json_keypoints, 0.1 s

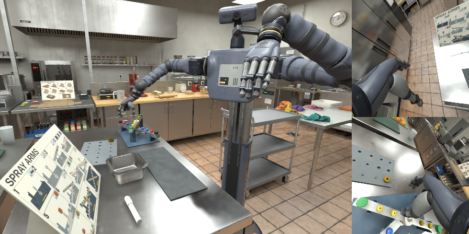R 303 -617 1070, -1 2 -100, 50 -87 -2, 71, tips 15 6 124, 24 92 125, 6 91 125, -10 41 66, -21 39 59. L 563 237 1328, 0 0 -100, -100 0 0, 96, tips 15 12 123, 21 -106 124, 4 -106 125, -13 -107 122, -28 -104 102. Base. Camera 1100 383 1392, -77 -58 -26, -60 80 1
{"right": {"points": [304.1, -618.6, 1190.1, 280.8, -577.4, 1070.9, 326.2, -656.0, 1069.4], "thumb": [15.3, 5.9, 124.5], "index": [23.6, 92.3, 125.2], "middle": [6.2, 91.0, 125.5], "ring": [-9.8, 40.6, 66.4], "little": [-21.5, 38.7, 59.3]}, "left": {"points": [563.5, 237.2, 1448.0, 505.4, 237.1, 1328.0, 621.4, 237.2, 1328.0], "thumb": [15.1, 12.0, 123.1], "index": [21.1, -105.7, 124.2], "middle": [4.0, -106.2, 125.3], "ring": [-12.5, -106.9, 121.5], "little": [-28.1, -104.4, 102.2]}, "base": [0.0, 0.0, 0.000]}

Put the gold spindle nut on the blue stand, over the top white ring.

{"right": {"points": [347.2, -627.2, 1168.7, 326.9, -597.3, 1049.2, 365.9, -654.4, 1048.3], "thumb": [15.3, 16.2, 124.4], "index": [23.6, 79.4, 125.3], "middle": [6.2, 79.0, 125.5], "ring": [-9.8, 40.6, 65.8], "little": [-21.3, 38.6, 59.3]}, "left": {"points": [563.4, 237.3, 1448.1, 505.3, 237.3, 1328.1, 621.3, 237.3, 1328.0]}, "base": [-0.2, 0.0, 0.000]}
